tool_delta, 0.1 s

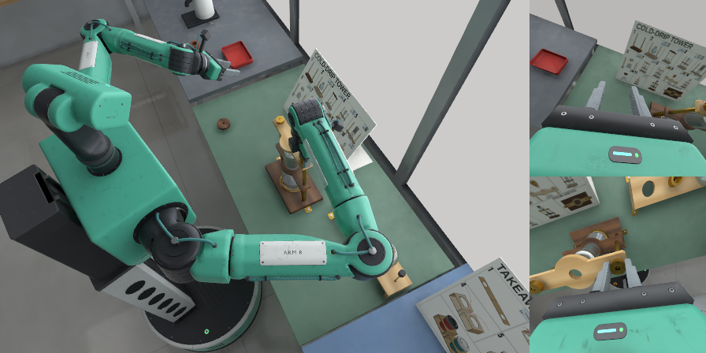R 48 913 573, 0 100 -1, 31 -1 -95, 27. L -188 865 928, 62 64 46, 60 -1 -80, 46. Base. Camera 1215, -7 87 49, 100 8 0

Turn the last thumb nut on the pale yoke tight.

R500501501500500556491 L500500500 B500500500
